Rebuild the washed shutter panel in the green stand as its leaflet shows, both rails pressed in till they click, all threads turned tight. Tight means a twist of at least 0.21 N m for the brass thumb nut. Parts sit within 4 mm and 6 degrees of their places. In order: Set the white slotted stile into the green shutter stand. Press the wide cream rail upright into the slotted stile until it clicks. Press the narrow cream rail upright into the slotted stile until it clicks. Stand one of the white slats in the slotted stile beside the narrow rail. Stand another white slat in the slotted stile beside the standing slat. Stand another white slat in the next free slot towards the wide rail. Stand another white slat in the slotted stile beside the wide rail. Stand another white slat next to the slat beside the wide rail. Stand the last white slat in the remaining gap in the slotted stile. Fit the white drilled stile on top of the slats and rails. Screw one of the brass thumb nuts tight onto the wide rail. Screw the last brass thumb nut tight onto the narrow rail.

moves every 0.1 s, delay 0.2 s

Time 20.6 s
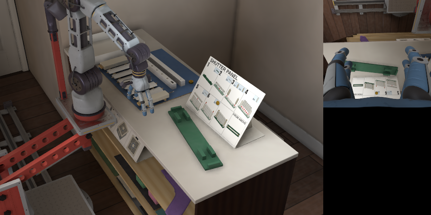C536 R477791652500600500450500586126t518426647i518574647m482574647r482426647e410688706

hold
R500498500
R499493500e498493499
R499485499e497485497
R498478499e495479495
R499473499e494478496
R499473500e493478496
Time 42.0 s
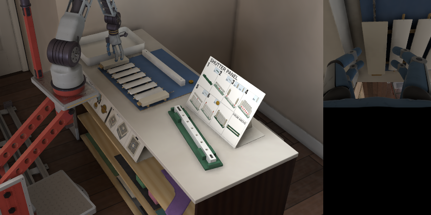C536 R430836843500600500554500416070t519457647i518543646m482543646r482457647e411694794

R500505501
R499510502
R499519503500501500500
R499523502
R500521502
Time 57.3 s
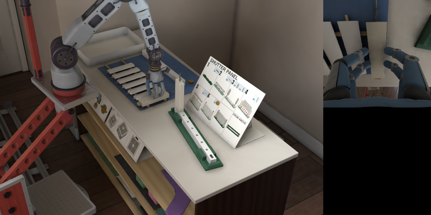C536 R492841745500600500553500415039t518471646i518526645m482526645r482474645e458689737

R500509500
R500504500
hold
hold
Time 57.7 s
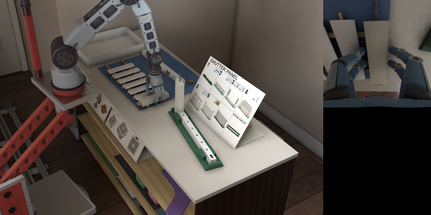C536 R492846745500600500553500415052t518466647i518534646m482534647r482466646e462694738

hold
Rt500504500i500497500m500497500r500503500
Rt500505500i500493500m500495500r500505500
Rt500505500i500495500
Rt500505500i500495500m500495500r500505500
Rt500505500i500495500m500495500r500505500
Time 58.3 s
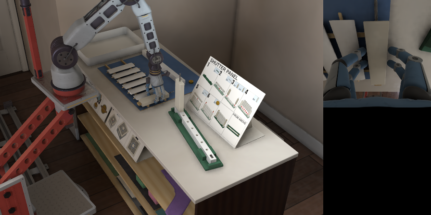C536 R492846745500600500553500415047t518469647i518532647m482532647r482468646e462694738

Rt500501500i500499500m500499500r500505500
Rt500514495i500480494m500480494r500520494
Rt500528488i500461482m500461482r500538483
Rt500537481i500449470m500449470r500549471
Rt500536482i500450471m500450471r500548472
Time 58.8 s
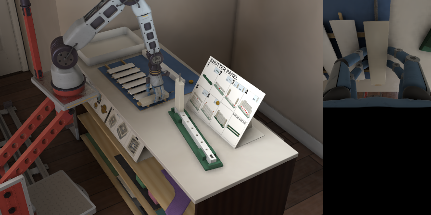C536 R492846745500600500553500415038t518473646i518528646m482528646r482473646e462694738

Rt500535483i500451472m500451472
R500498500r500547473
R500494500r500546473
R500488500501501500500
R501483498502501499500
R502479496504500497500
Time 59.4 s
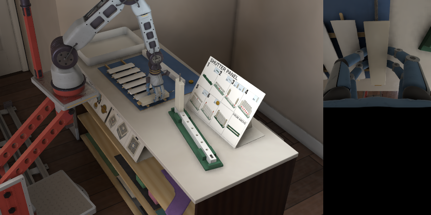C536 R492845745500600500553500415036t518475646i518527646m482527646r482474646e462693738

R504477493506500495500
R505478490507501494500
R506481486508501494500t501534484i500452473m500452473r500546474
R505483483508501494500
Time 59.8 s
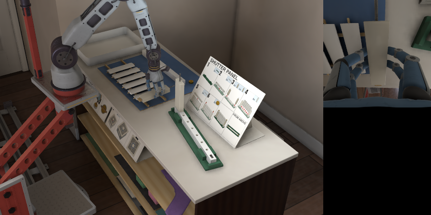C536 R493837743505600506553502415036t518475646i518527646m482527646r482474646e457687734

R506484480508501494500
R505484479508501494500
R505485480510500493500
R504486482512500492500
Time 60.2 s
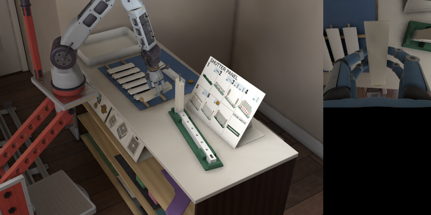C536 R495830737513598517552507415036t519475646i518527646m482527646r482474646e452681724

R504487483514500490500
R504487484514499488500
R503487485513499485500
R502488487512499483500
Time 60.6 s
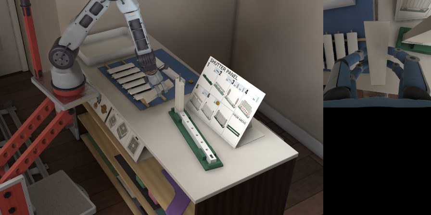C536 R497824730525591533553516416036t519475646i518527646m482527646r482474646e449678713

R501489487511499482500
R500490487509500482500
R497491486507501482500
R494492484506502481500
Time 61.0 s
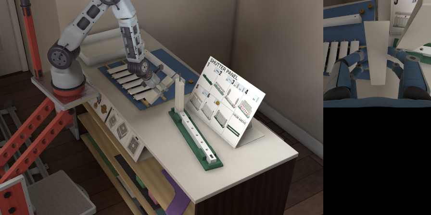C536 R499819724544577547558516420036t519475646i518527646m482527646r482474646e448679702

R496493478504504481500
R503493469503507481500
R511494462502509483500
R516496458503511485500
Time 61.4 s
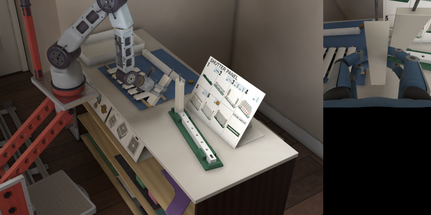C536 R498815717563560549557507418036t519475646i518527646m482527646r482474646e449683691

R521498458503510486500
R529499455502509487500
R534499454501507488500
R535499454502506490500
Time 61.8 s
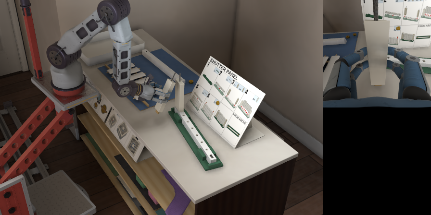C536 R505813700580543541546499411036t519475646i518527646m482527646r482474646e451690678

R533499454503505491500
R532498453504504492500t499533484r501545474
R530498452504502493500
R528497450504501493500
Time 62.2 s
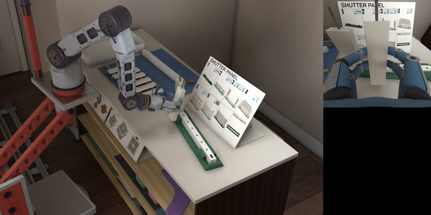C536 R519812681588530536539496408036t519475646i518527646m482527646r482474646e453699668

R526498449504501494500
R526498449504501494500t501534484i501451472m501451472r501546474
R526498450504501494500
R526498449504501494500
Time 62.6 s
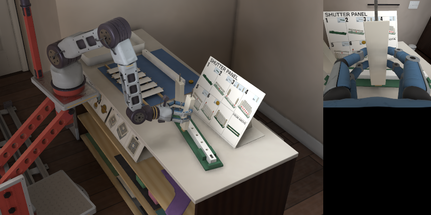C536 R530811661591520536537498407036t518474646i518527646m482527646r482475646e452707658

R525497449503501494500
R525497449503501494500
R524498452502501494500
R523500456502502494500
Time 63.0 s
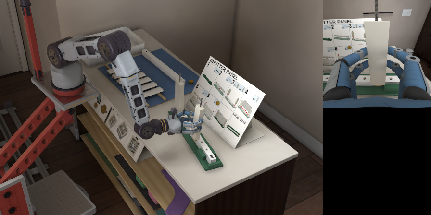C536 R541810640592510537537500407036t519475646i518527646m482527646r482474646e452718649

R522502464502502495500
R521506474502502496500
R518508484501501497500
R514510494
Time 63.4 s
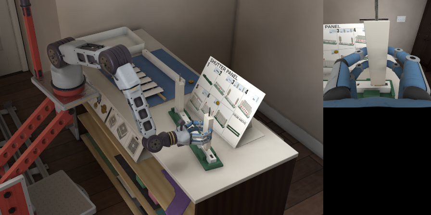C536 R550810624593502536536500407036t519475646i518527646m482527646r482474646e453731643

R510508499
R506506502
R503502501t500533484i501452473m501452473r501546474
hold
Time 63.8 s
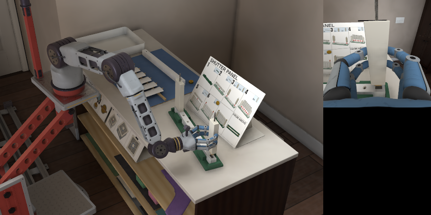C536 R555813621594500535535500406036t519475646i518527646m482527646r482474646e455739642

R500500500
Ri501451472m501451472r501546473
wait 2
R499503500499501500500
R498506499
R498508499499501500500
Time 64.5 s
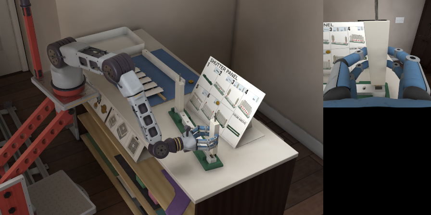C536 R556814621594500535535500406036t518475646i518527646m482527646r482474646e456740642

R498508499
R499508500t500534484i501450471m501451471r501547473
R500509500
R500510500
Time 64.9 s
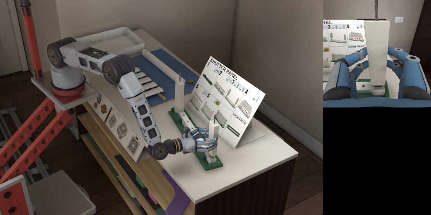C536 R555816621594501534534499406036t518475646i518527646m482527646r482474646e456741642

R500512500
R500512500i501451472m501451472r501546473
R500512500
R500514501
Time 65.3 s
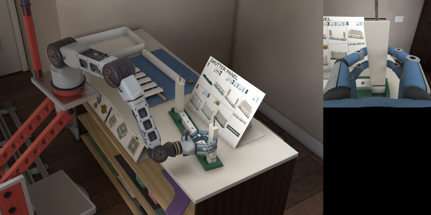C536 R555820621594501534534499406036t518475646i518527646m482527646r482474646e456745641

R500517501
Rt500534483i500452473m500452473
hold
hold
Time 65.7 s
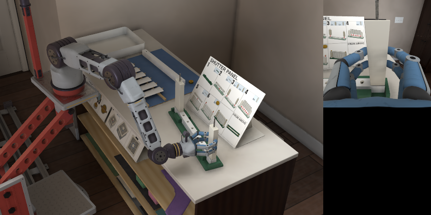C536 R555821621594499534534498406036t519475646i518527646m482527646r482474646e456747641

R499511501t499535482i500451471m500451472r500548472
R499505501
R499499501
R500494501
R500494501
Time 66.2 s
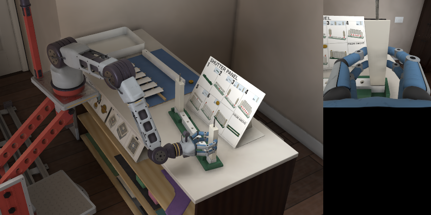C536 R555821621594500534534498406036t519475646i518528646m482527646r482474646e456746641

R500495500
hold
hold
hold
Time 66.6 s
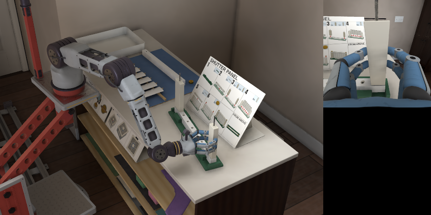C536 R555819621594501534534498406036t519475645i518527646m482527646r482474646e456744642

R500502500t500528488i500460481m500460481r500538481
R500504500t500510497i500485496m500485496r500514496
Rt500499500i500500501m500500501r500500501
hold
Rt500499500i500499500m500500499r500500499
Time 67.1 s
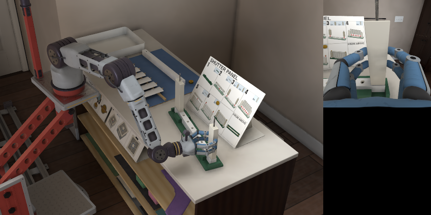C536 R555820621594501534534498406038t519474646i518529646m482528646r482474646e456744641

Ri500499499m500500499r500500499
R499498500t500498500i500501499m500501499r500498499
R498496500t500493500i500505499m500505500r500493500
R495497498i500505499m500505500
R490500497i500504500
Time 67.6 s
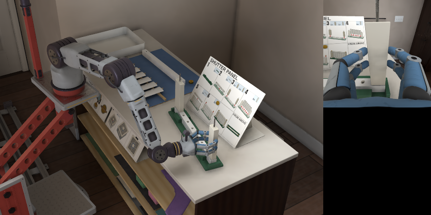C536 R555820621594501534534499406043t519472646i518531646m482531646r482472646e456745641

R483501495t500498501i500501501m500501501r500498501
R477500496
R474498506499500502500
R474497519498500503500
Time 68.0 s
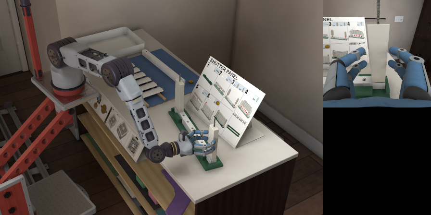C536 R551819620594501534534499406054t519465646i518536646m482535646r482465646e454743640

R474496534497499505500
R474497545497498507500
R474495555497497509500
R475496560496497510500
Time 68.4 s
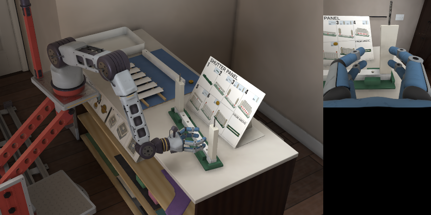C536 R541819626594505533534498406054t519465647i518535647m482535647r482465647e451733640

R475495563496496512500
R475495564496495514500
R474495564496494516500
R475495564496494517500
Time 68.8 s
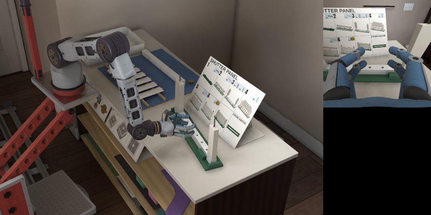C536 R530818649591519536537498407054t519465647i518535647m482535647r482465647e451716649

R476495563496493519500
R477494562496492521500
R478494562496491523500
R478494563496491524500
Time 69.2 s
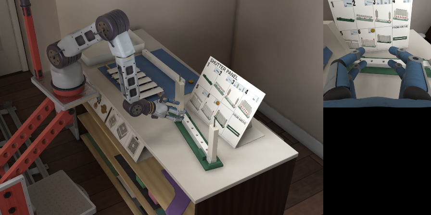C536 R520816675581542541544502410054t519465647i518535647m482535647r482465647e450698664

R479495563495491526500
R479495561493492527500
R480498558489493526500
R480502554487495524500
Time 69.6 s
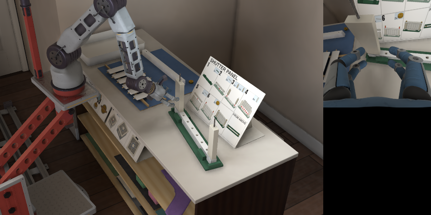C536 R510815701558567546552513415054t519465647i518535647m482535647r482465647e447683685

R481507548486497520500
R483510543486499516500
R484512541486499512500
R486512541487499509500
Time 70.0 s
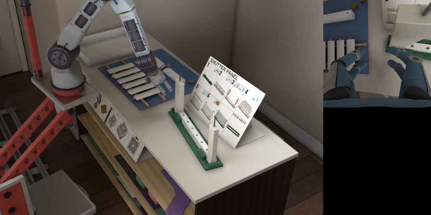C536 R502816722530589536553516416054t519465647i518535647m482535647r482465647e443675707

R486514542489499508500
R485516544491499508500
R483519544491498507500
R481520543491498507500
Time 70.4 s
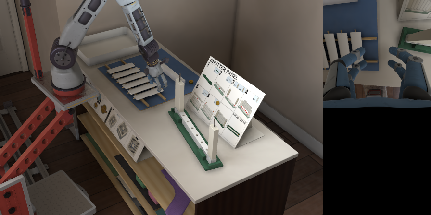C536 R495821739516597519552508415054t519465647i518535647m482535647r482465647e444675723

R482522538491498507500
R485522530491499507500
R490522520493500506500
R494521511496500504500
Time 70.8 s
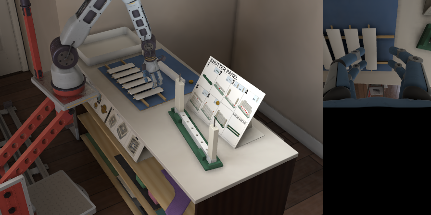C536 R488829756506600507554503416054t519465647i518535647m482535647r482465647e447680739

R497518504498500502500
R499512501
R500507500
hold
